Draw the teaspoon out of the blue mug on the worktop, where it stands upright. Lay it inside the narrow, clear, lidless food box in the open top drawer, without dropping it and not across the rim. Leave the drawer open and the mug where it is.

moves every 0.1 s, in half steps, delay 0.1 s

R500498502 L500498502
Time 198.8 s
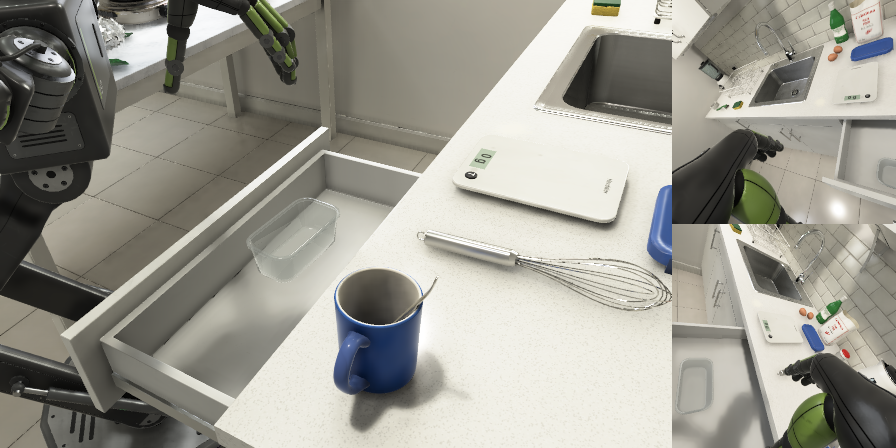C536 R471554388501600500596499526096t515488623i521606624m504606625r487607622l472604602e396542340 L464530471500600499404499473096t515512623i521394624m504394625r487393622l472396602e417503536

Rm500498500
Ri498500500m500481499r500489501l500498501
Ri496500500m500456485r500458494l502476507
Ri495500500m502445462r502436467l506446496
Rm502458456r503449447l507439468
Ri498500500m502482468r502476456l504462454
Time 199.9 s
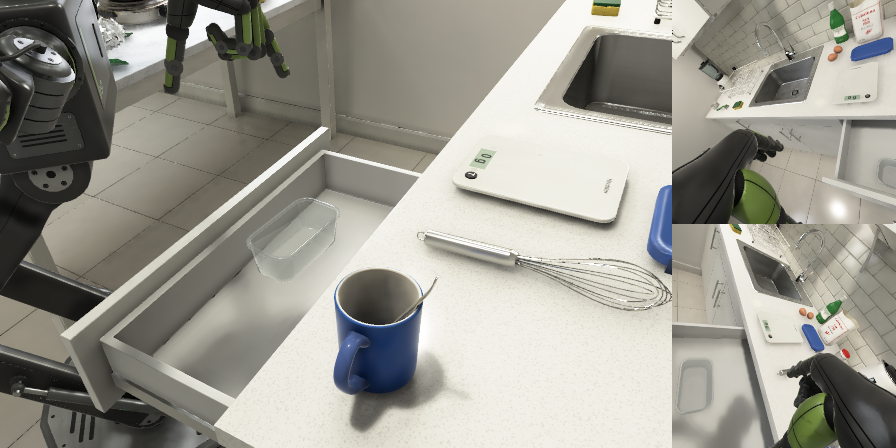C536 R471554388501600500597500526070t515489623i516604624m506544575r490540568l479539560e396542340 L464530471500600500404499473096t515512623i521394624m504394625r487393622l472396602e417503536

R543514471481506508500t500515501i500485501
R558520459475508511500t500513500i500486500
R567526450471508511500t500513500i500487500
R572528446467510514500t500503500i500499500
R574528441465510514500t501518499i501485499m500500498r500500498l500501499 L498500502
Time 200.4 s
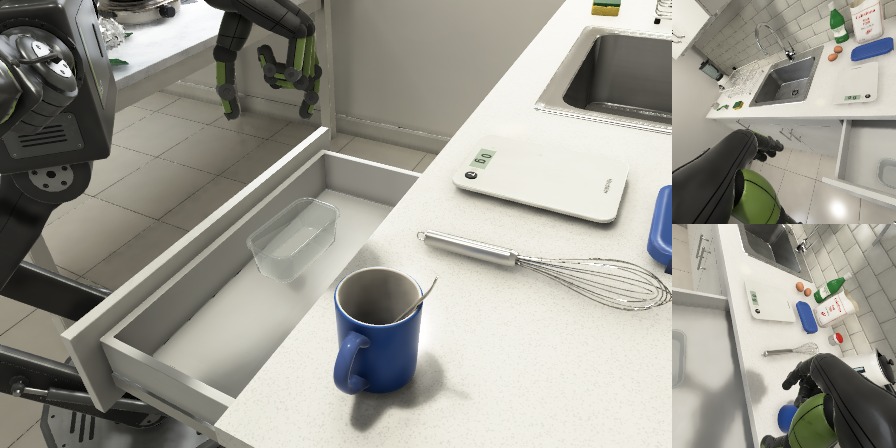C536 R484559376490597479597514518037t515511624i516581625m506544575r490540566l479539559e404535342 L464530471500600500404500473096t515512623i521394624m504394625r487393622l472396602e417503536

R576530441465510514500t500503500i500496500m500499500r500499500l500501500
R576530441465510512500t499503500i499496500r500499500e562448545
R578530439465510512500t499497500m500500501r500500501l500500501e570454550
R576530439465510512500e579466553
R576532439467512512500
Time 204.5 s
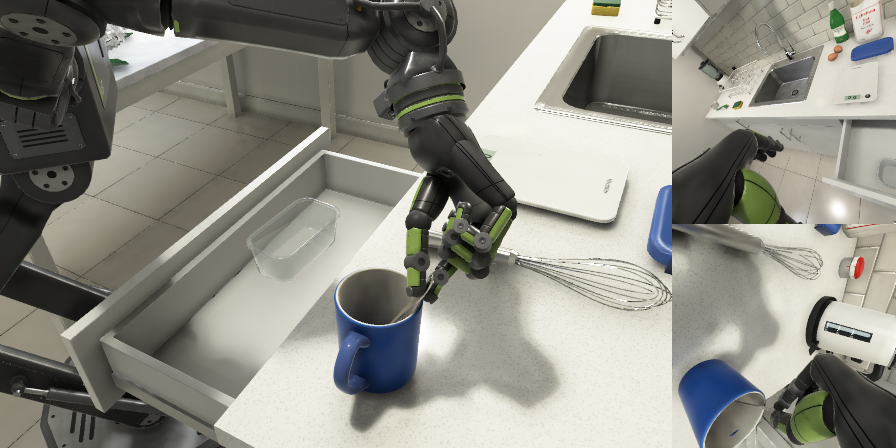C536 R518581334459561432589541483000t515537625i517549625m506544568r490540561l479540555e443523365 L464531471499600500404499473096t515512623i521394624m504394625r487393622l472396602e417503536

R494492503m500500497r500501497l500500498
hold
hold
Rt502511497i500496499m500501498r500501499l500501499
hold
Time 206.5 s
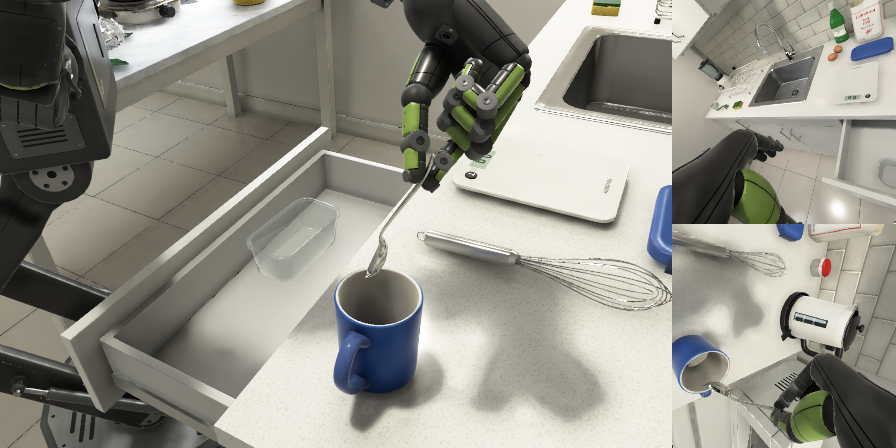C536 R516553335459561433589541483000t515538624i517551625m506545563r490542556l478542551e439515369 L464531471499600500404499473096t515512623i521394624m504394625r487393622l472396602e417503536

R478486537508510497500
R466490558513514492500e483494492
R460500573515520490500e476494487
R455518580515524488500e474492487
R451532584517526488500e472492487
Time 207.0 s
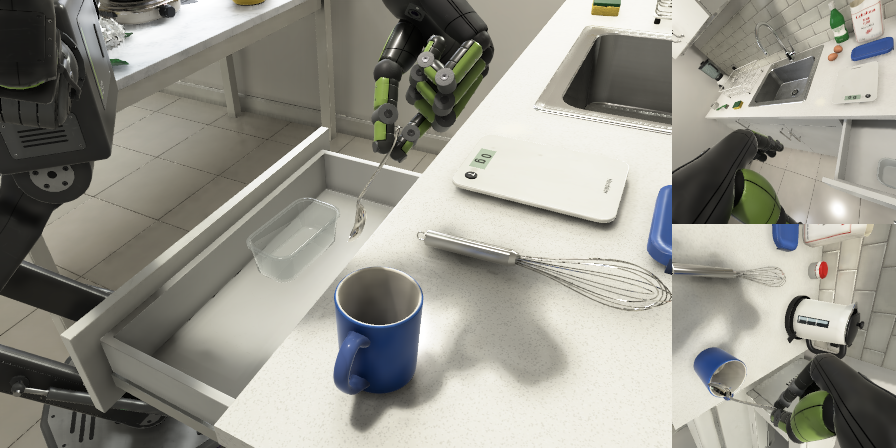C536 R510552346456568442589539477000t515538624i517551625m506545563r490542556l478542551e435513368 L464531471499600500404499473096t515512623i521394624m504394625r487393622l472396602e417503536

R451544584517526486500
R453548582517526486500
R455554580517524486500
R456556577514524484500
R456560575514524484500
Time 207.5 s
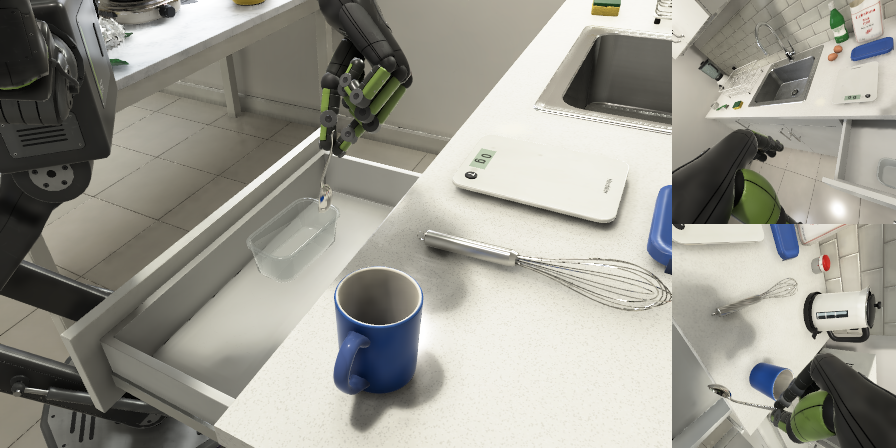C536 R498565369455581463587531463000t515538624i517551625m506545563r490542556l478542551e429512364 L464531471499600500404499473096t515512623i521394624m504394625r487393622l472396602e417503536

R456560575514524484500
R458562575514524484500
R458562575514526484500
R456562573514526484500
R456560575514524484500
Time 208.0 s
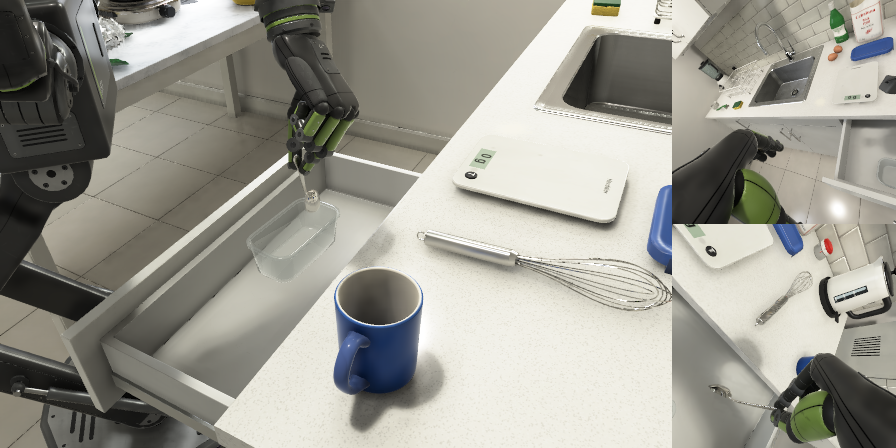C536 R488582390462591483582524448000t515538624i517551625m506545563r490542556l478542551e428513363 L464531471499600500404499473096t515512623i521394624m504394625r487393622l472396602e417503536

R456560575514524484500
R456558575514524484500e531512509
R460552571515524486500t502510496i501494498r500501500e535516510
R463544565515522486500e536514514
R470532552511518489500e535516510
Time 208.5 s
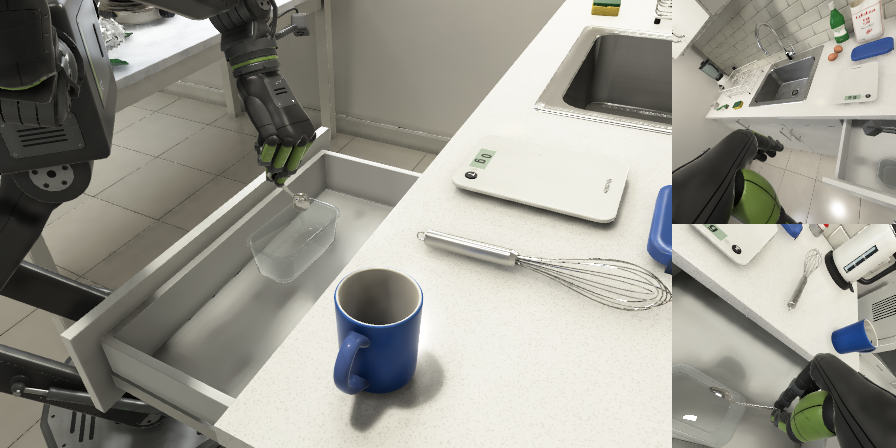C536 R477599410474597502572521434000t515538624i517551625m506545563r490542556l478542551e435514367 L464531471500600500404499473096t515512623i521394624m504394625r487393622l472396602e417504536

R478522539509512493500
R488512521
R495502509
hold
hold
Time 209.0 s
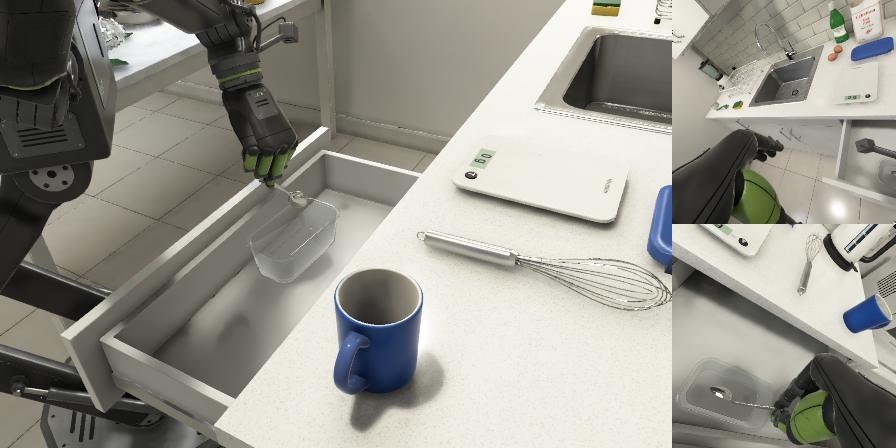C536 R473605419480597510567521429000t516538624i517551625m506545563r490543556l478542551e441515370 L464531471499600500404499473096t515512623i521394624m504394625r487393622l472396602e417503536

hold
hold
R498498502
R500498502500502498500
hold
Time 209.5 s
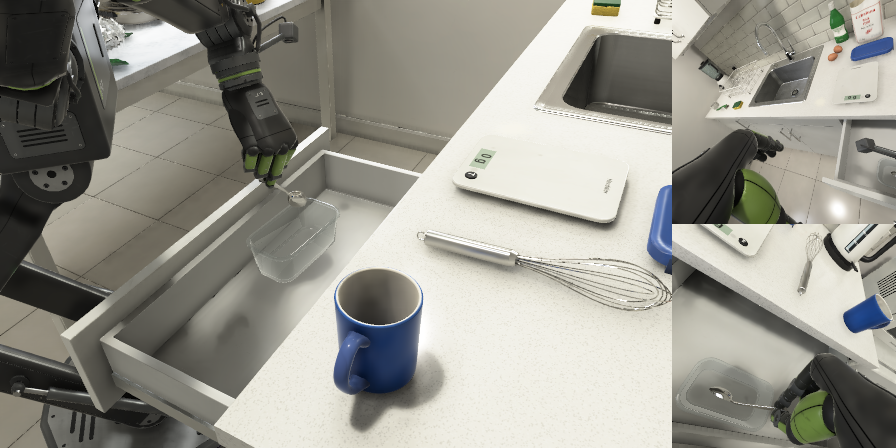C536 R473605419480597510567521429000t516538624i517551625m506545563r490543556l478542551e441515370 L464531471499600500404499473096t515512623i521394624m504394625r487393622l472396602e417503536

R498498502
hold
hold
R501516506502500500500e517520494
R503538512504502498500e536538494
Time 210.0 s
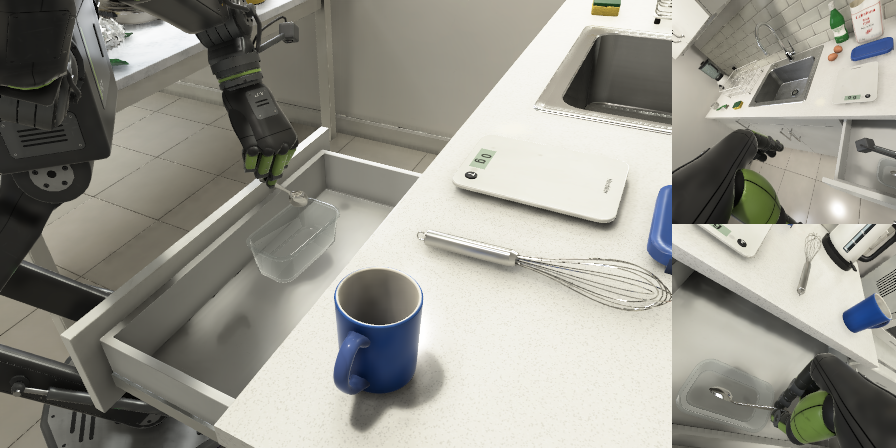C536 R473605419481598510567521428000t516538624i517551625m506545563r490543556l478542551e441515371 L464531471499600500404499473096t515512623i521394624m504394625r487393622l472396602e417503536

R505556509506504495500e541538503
R503564506504504496500e538530512
R496564500502506498500
R491560495500506500500
R489552491498504500500
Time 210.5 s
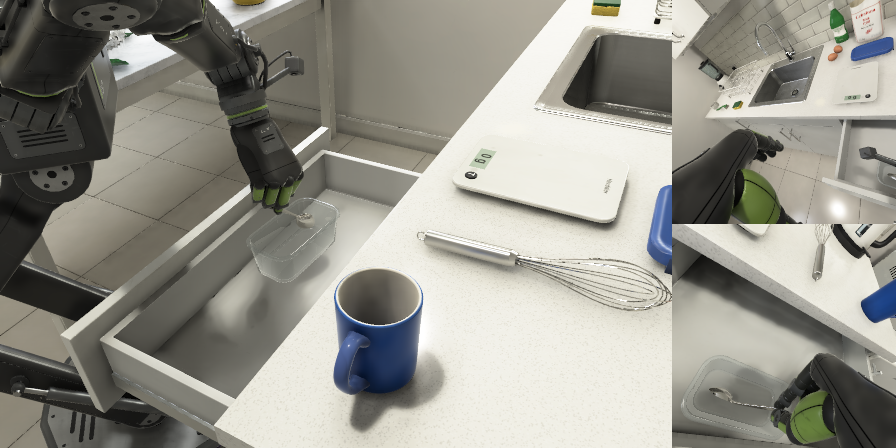C536 R474620421483598514565522427000t516538624i517551625m506545563r490543556l478542551e451524373 L464531471499600500404499473096t515512623i521394624m504394625r487393622l472396602e417504536

R489546489496504502500
R489542491494502503500e527534509
R491536493492502503500e526542501
R493526495494502503500e520532502
R496518498496500502500e513516505
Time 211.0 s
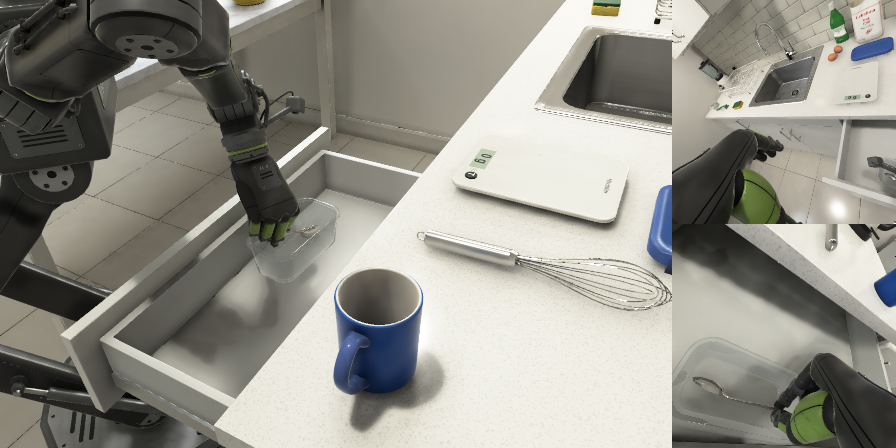C536 R471633418481598510562520424000t515538624i517551625m506545563r490543556l478542551e458532375 L464531471500600500404499473096t515512623i521394624m504394625r487393622l472396602e417504536

R498508500
hold
hold
hold
Rt502507498i501496499
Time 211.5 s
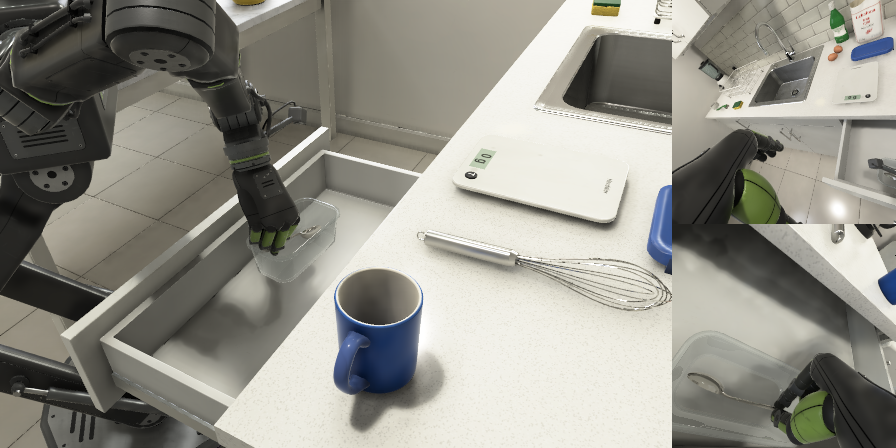C536 R471636418480598509562519424000t515538624i517551625m506545563r490543556l478542551e460534376 L464531471499600499404499473096t515512623i521394624m504394625r487393622l472396602e417504536

Rt501503500i500499500
Rt500499500i500501500
Rt500497500i499503501
Rt500495499i499505500
Rt500493500i498512500m500499505r500500503l500499504
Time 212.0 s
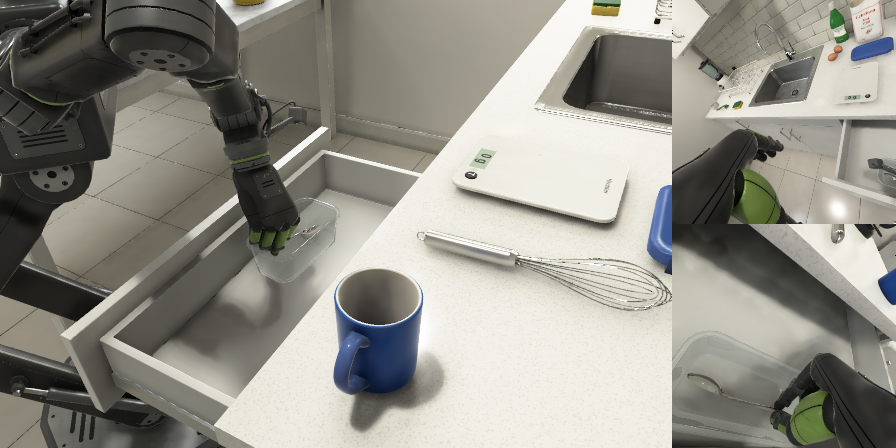C536 R471636418480598509562520424000t515536624i517552626m506545563r490543556l478542551e460534376 L464531471499600500404499473096t515512623i521394624m504394625r487393622l472396602e417504536

Ri499510499m500498507r500499504l500499503
Rt500498501i499506499m500498508r500498507l501498506
Rt500503500i500502500m500501504r500499504l500500503
Rm500501503r500501503l500500503
R498496502i500499500m500500502r500500502l500500502
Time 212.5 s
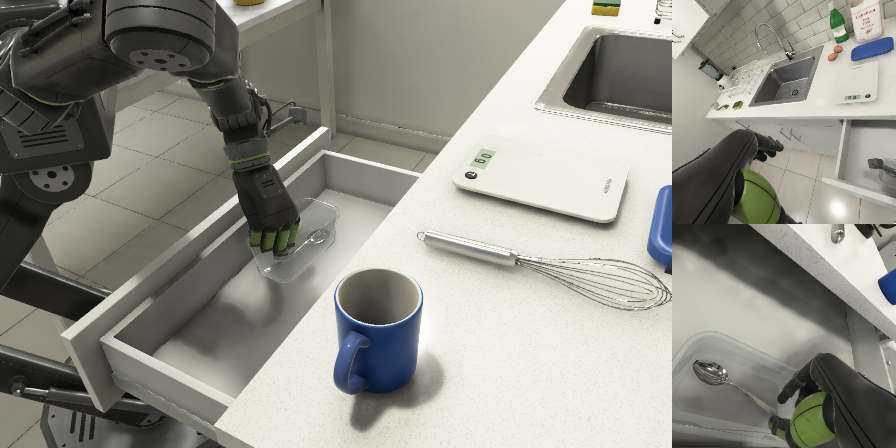C536 R471636418480598509562519424005t515532624i515561626m506543571r490541563l478540556e460534376 L464531471499600500404499473096t515512623i521394624m504394625r487393622l472396602e417504536

R500484500m500500502r500500502
R502466500500500502500m500500502
R502446498r500499501l501500501
R502432500t500494500i499506500r500499501
R500420500t500486500i499514500
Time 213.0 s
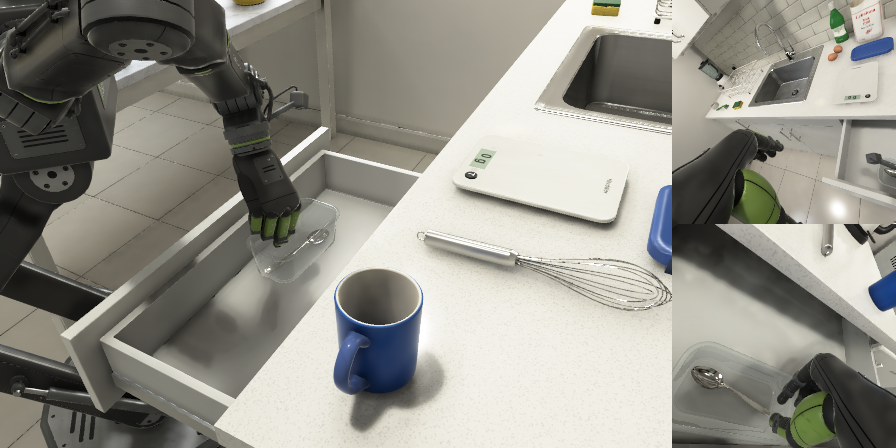C536 R472627417479597509562520424003t515533624i515561626m506543574r490541565l478540558e456530373 L464531471499600499404499473096t515512623i521394624m504394625r487393622l472396602e417504536

R498412502i500513500r500500501l500499501
R496406502
R496408502e455474477
R496424502e466482482
R498444502e477488491
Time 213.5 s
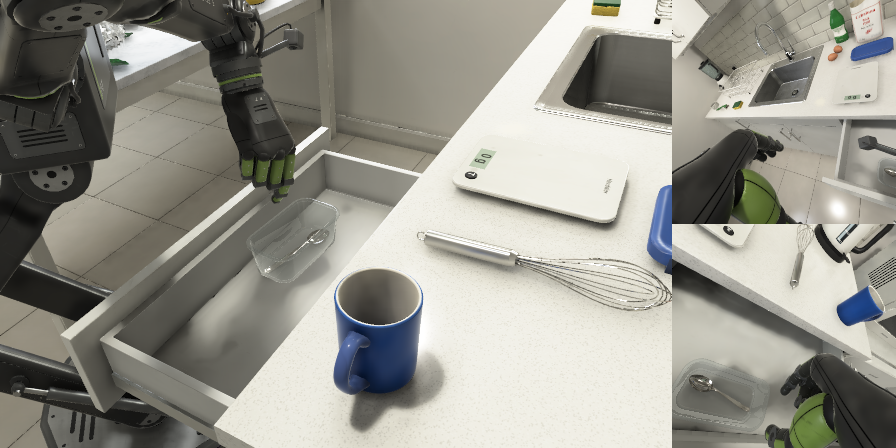C536 R472604417479597509562520424024t515520624i515574626m506544574r490540566l478539560e444521367 L464530471499600499404499473096t515512623i521394624m504394625r487393622l472396602e417504536

R498470502
hold
hold
hold
hold
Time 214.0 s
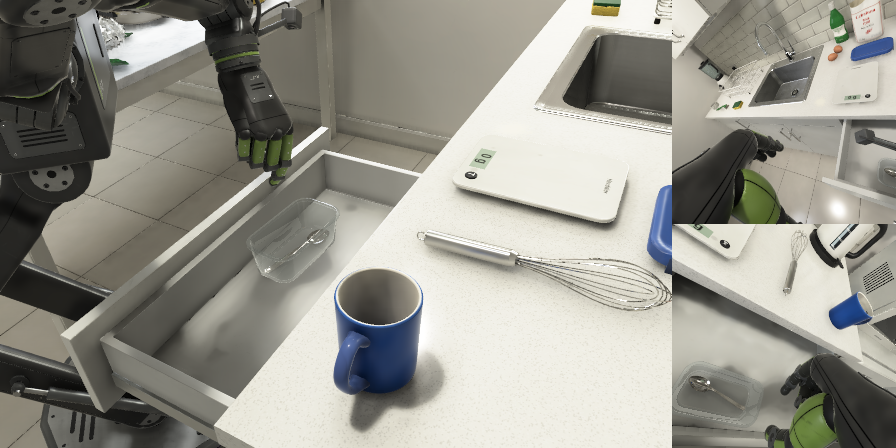C536 R472599417479597509561520424024t515520624i515574626m506544574r490540566l478539560e441520366 L464531471499600500404499473096t515512623i521394624m504394625r487393622l472396602e417504536

hold
hold
hold
hold
hold
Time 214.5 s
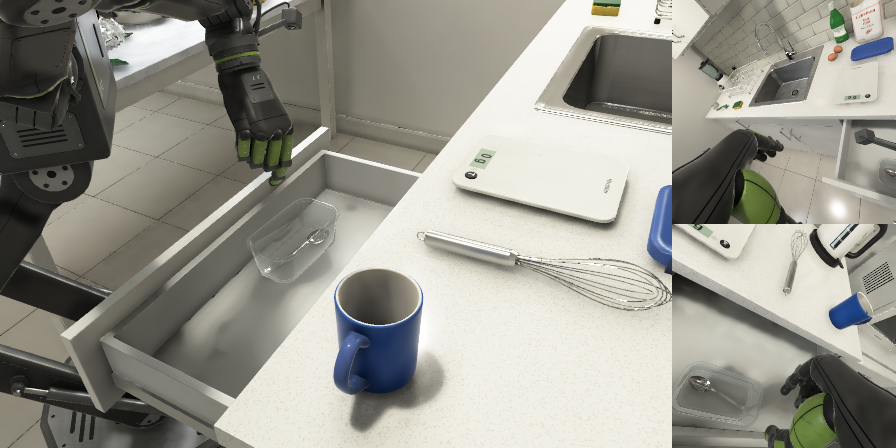C536 R472599417479597509561520424024t515520624i515574626m506544574r490540566l478539560e441520366 L464531471499600500404499473096t515512623i521394624m504394625r487393622l472396602e417503536

done
